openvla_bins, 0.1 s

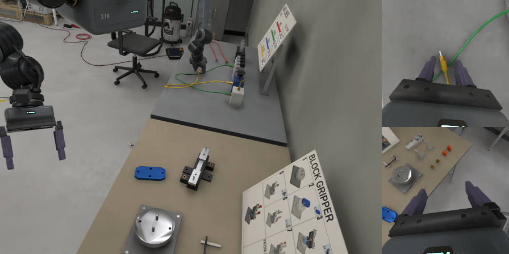R -360 76 600, 20 98 -5, -78 12 -62, 94. L 57 -361 1618, 14 38 92, 88 38 -29, 47. Base. Camera 1556, 13 -78 -62

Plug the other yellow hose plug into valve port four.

128 128 128 128 128 128 255 128 128 128 128 128 128 129 128 128 128
